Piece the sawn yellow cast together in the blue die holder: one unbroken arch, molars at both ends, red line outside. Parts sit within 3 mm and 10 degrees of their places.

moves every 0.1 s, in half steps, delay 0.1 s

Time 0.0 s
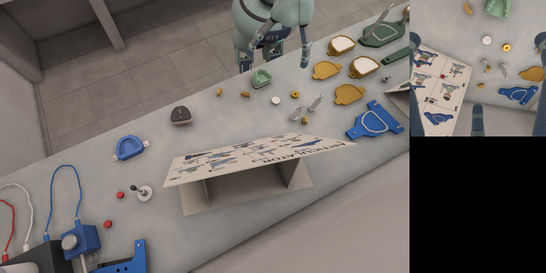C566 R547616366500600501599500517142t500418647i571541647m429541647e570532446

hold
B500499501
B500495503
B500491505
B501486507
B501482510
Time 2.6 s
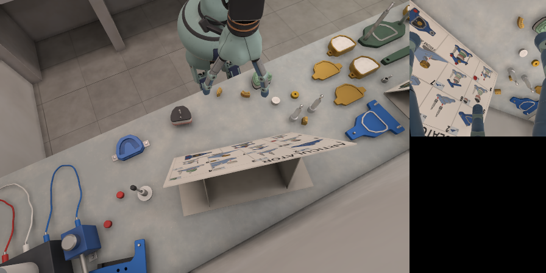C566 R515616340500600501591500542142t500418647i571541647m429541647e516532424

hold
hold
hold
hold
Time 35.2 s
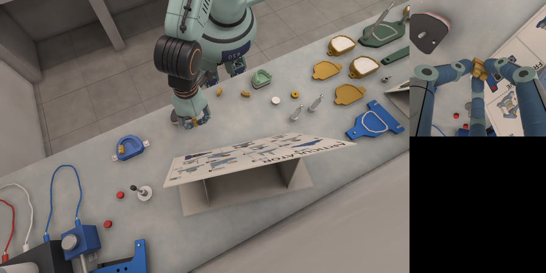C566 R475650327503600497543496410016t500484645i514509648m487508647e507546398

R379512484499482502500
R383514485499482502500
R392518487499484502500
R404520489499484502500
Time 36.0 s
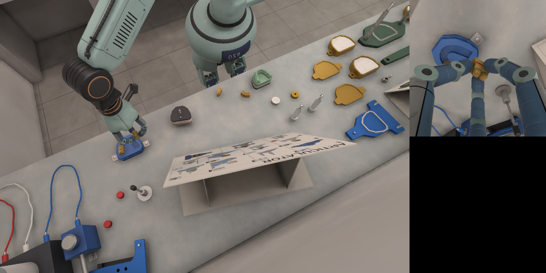C566 R435658323505600497564495424016t500484645i514509648m487508647e482567389

R481536498499482502500
R493530499497484500500
R500518500497490500500
hold
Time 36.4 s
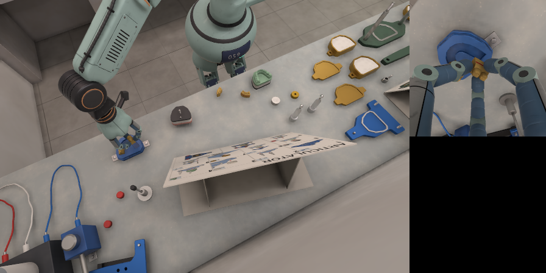C566 R432666322505600497573494432016t500484645i514509648m487508647e480571387

hold
hold
R500502500
R498504499
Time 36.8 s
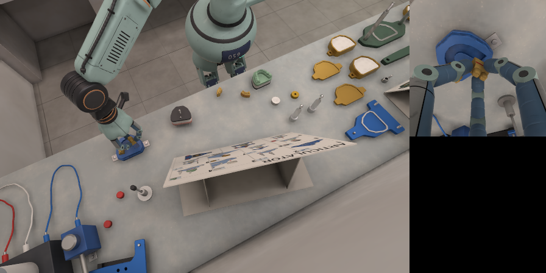C566 R432666322505600496574494433016t500484645i514509648m487508647e480571387

R500508500
R500508500
R500508500
R500508500
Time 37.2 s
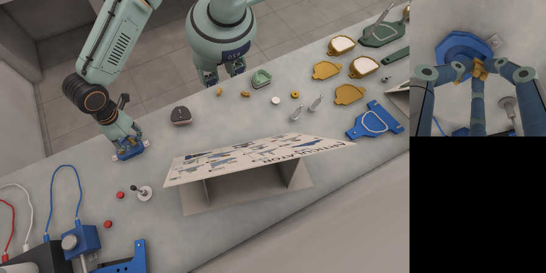C566 R432667322505600496574494433016t500484645i514509648m487508647e479571387

R500510500
R500510500
R500510500
R502510501500502500500
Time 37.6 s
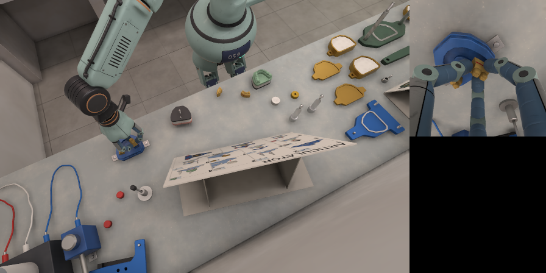C566 R432670322505600496574494433016t500484645i514509648m487508647e479572386

R502510501
R500510500
R500510500
R498508499
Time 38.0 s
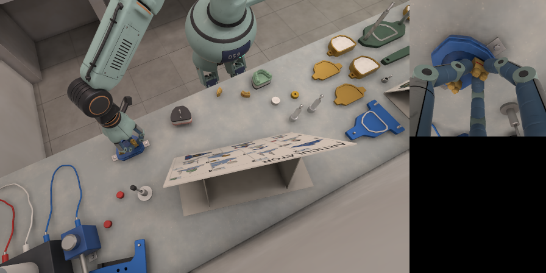C566 R432672322505600496573494432016t500484645i514509648m487508647e479573386

R498506499
R499506502
R500504500
R501502498
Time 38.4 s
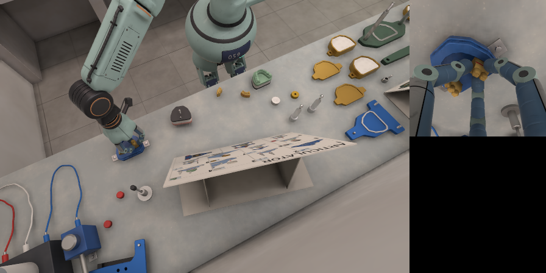C566 R432673322505600496573494432016t500484645i514509648m487508647e479574386

R503502497
hold
R500502500500502500500
hold
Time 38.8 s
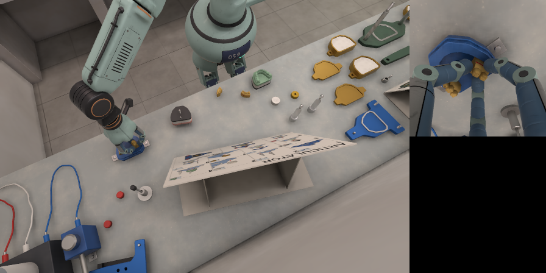C566 R432674322505600496573494431016t500484645i514510648m487508647e479574385

hold
hold
Rt500499501i499498500m502499500
Rt500499500i499500500m501500500
R500498500t500498500i502501500m498501500
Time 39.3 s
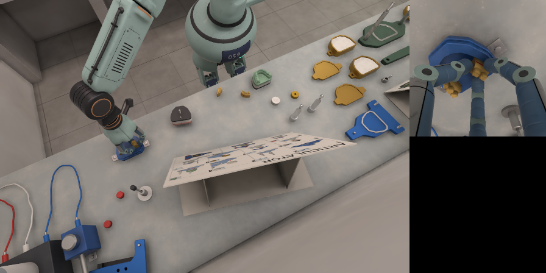C566 R432674322505600496572494431018t500483646i515509648m486508648e479574386

R500496500t500496499i503503499m497502499
R500486500t500490500i510506498m489507498
R500472500i511506499m488508499
R503456503t500493501i508504499m491505499
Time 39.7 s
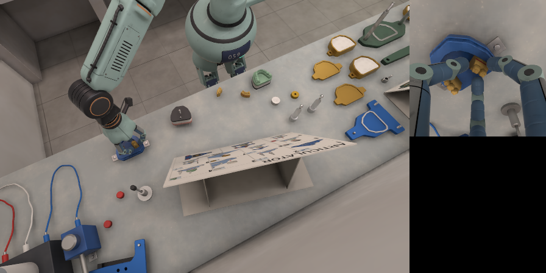C566 R432670322505600496572494431035t500475646i522514647m478513647e479573386

R508446506502498501500i503501500m496502500
R526442519t500498501
R547444531502498501500
R569454548502496501500m501500500
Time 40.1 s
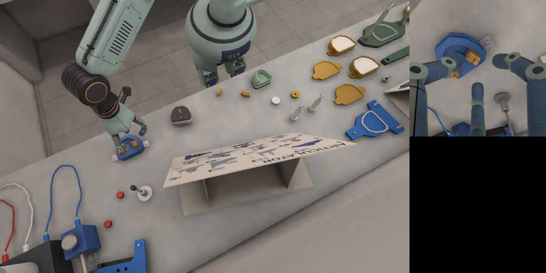C566 R438658326504600497573495432043t500471647i526515647m474515647e485562391

R585468561
R595482567503498500500
R598492569503498500500
R600496568503496500500
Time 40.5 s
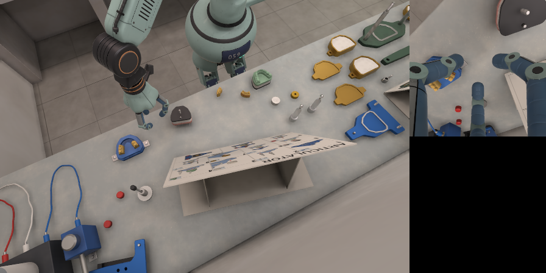C566 R458653340503600497575496434042t500471647i525515647m475515646e499545402

R601498569
R598500569503498500500
R598502569503498500500
R597502568503498500500
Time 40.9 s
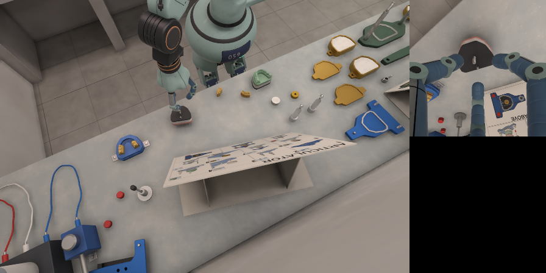C566 R479653356502600498576497435042t500471647i525515647m475515646e513535414

R591504563503498500500
R583510557503496500500
R572514551
R564522544501498498500
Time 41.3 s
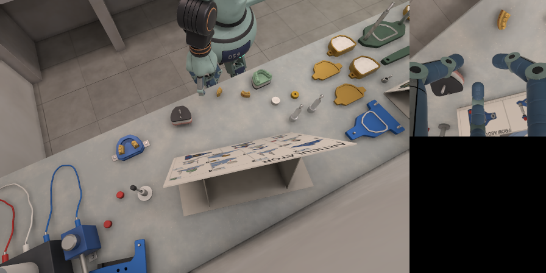C566 R497655368501600499577499437042t500471647i525515647m475515646e521530425

R554528536500498500500
R538534526502498501500
R525536517502498501500
R512534507501496498500
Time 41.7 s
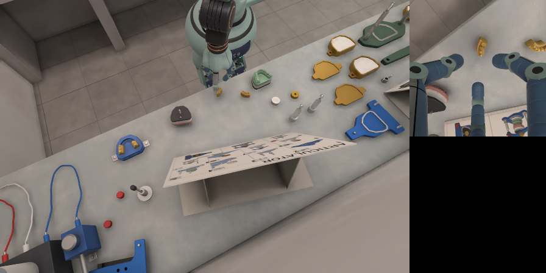C566 R507663375500600500578500438042t500471647i525515647m475515646e523530425

R503530503501496498500
R500518500
hold
hold
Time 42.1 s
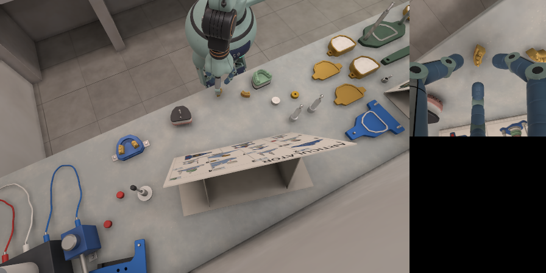C566 R507666375501600500579500439042t500471647i525515647m475515646e522532421

Rt500510500i501500500m507496501
Rt500511500m506496501
Rt500510500m507496500
Rm506496499
hold
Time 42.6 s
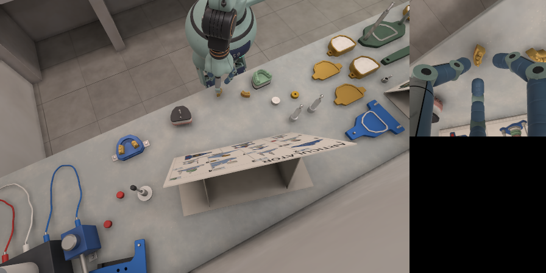C566 R507666375501600500579500439030t500482647i526515647m482510647e522532421

hold
hold
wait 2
R497504500500524500500
R496510502500548500500
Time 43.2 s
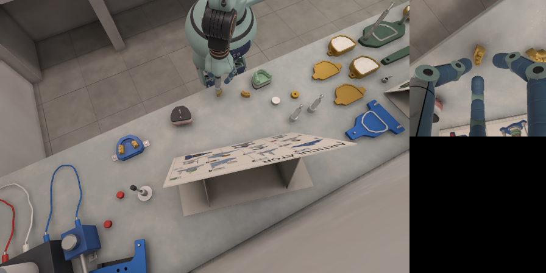C566 R507666375501600500578500437027t500483647i526515647m485509646e522532421

R493514502500554500500
R492514504500556500500
R495516503500556500500
R496518502500552500500
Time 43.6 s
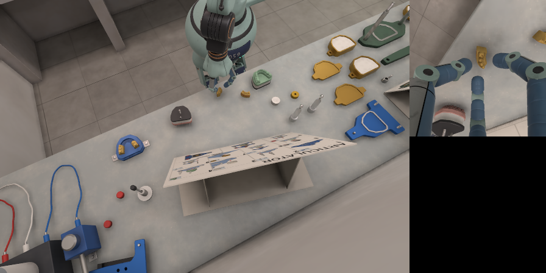C566 R505670376500600500540500409027t500483647i526515647m485509646e521533418

R500522500500540500500
R501526498500528500500
R501526498500514500500
R503522500
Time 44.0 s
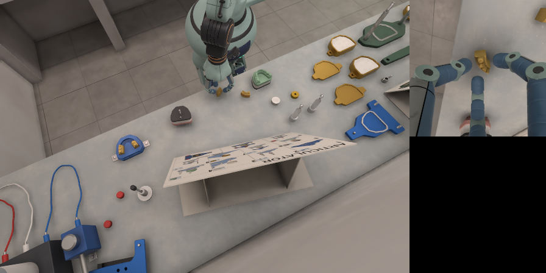C566 R505675376500600500520500402027t500483647i526515647m485509646e520535413

R502512501
hold
R500500500
hold
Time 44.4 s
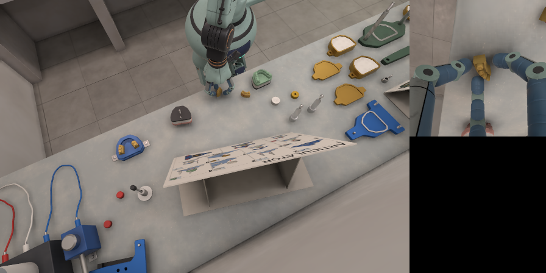C566 R506677376500600500519500402027t500483647i526515647m485509646e520536412

Rt500505500i492496500m505497500
Ri494497501
Ri494497501
Ri492496500
Rt500501500i493496499
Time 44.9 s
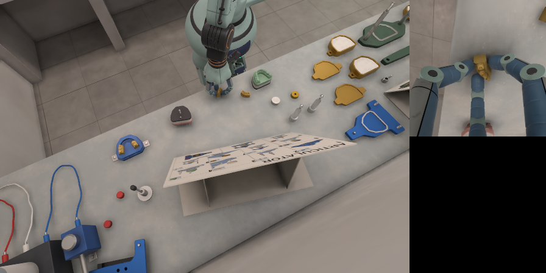C566 R506677376500600500519500402016t500488647i520512648m489506647e520536412

Ri493496499
Ri491494497
Rt500502499i489493496m502501500
Ri488492494m503502500
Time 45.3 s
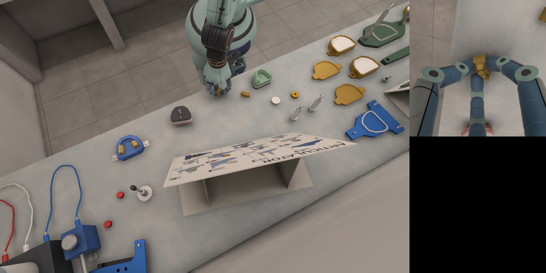C566 R506677376500600500519500402013t500487647i516510648m489505647e520536412

Rt500504498i488492494m505502500
Rt500505497i488491493m506503499
Rt500506497m507504498
hold
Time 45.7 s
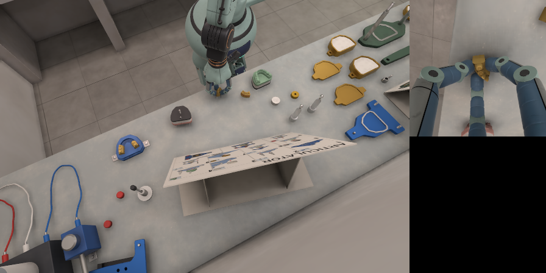C566 R506677376500600500519500402013t500488646i516509648m490506647e520536412

hold
R500496500
R500490500
R500484500
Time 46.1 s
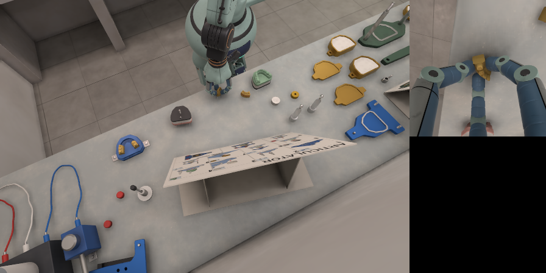C566 R506676376500600500519500402013t500488646i517509648m490507647e520536413

R500478500
R500474500
R500474500
R500484500
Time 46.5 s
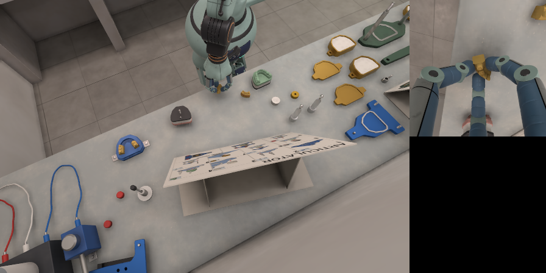C566 R506670376500600500519500402013t500488646i517509648m490507647e521533418

R500494500
hold
hold
R500478500
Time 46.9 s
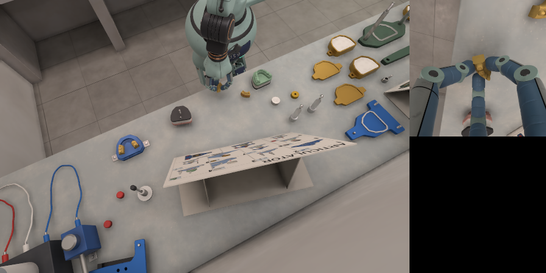C566 R506670376500600500519500402013t500488646i517509648m490507647e521533418

R498456499500502500500
R489438494500516500500
R476432486500532500500
R448442469500538500500
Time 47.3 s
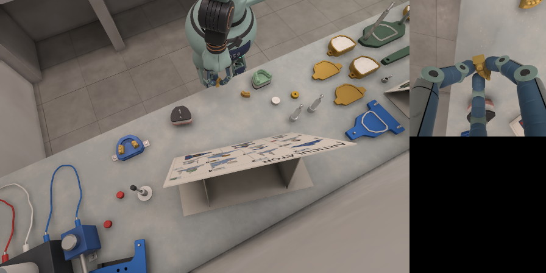C566 R502656373500600499503499400013t500488646i517509648m490507647e523529428

R422456453500540500500
R403472442498542499500
R397488437498540499500
R391498435499540502500
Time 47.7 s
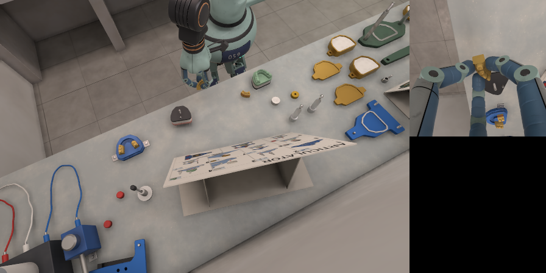C566 R483650362501600499476499403013t500488646i517509648m490507647e516532421

R392504433499540502500
R392506433499542502500
R392508433497542500500
R395508436496540502500
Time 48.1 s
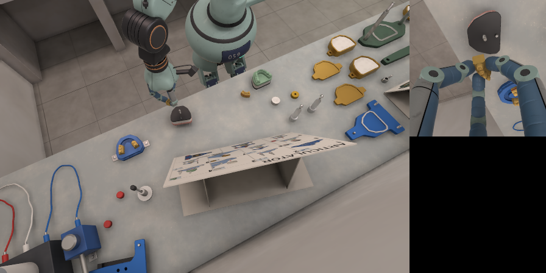C566 R457652346501600498444499417013t500488646i517509648m490507647e502541407

R398510438497540503500
R407514443497540503500
R416518448496542502500
R430522456496540502500
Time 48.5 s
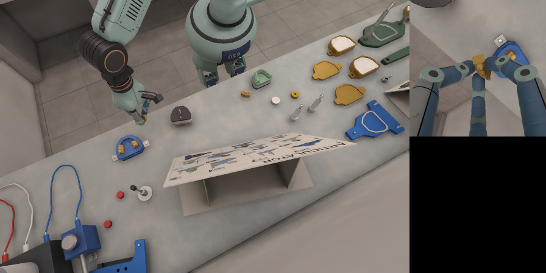C566 R437655334500600497421498439013t500488646i517509648m490507647e489553397

R441528462497540503500
R457536470497540503500
R471540479497542503500
R483538489497542500500
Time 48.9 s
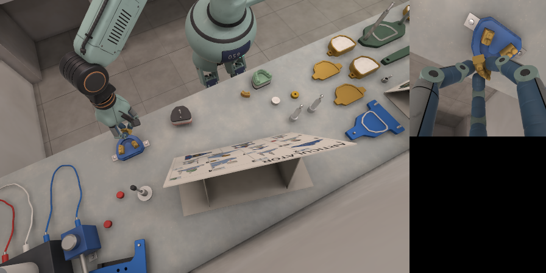C566 R429661328497600497408497462013t500488646i517509648m490507647e482564391

R495530496497538500500
R500518500499524502500
hold
hold
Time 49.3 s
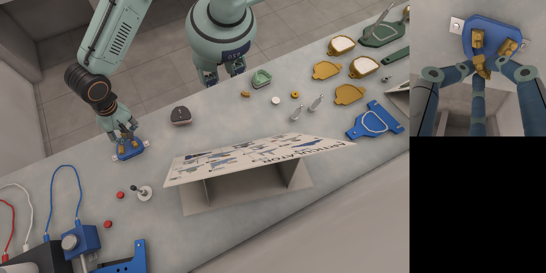C566 R428666328497600497402496480013t500488646i517509648m490507647e481566390

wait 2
R501502498
R501506498
R500508500
R500510500
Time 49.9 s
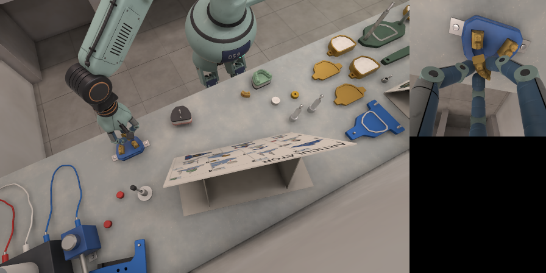C566 R428666328496600497402496480013t500488646i517509648m490507647e481566390

R500510500
R500512500
R500510500
R500510500499502502500
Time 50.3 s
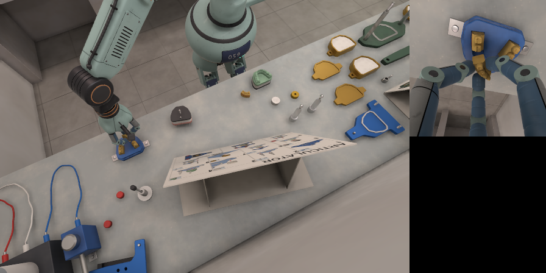C566 R428669328496600497402496480013t500488646i517509648m490507647e481567389

R501510498499504502500
R504510498500504500500
R504510498500506500500
R501510498500508500500
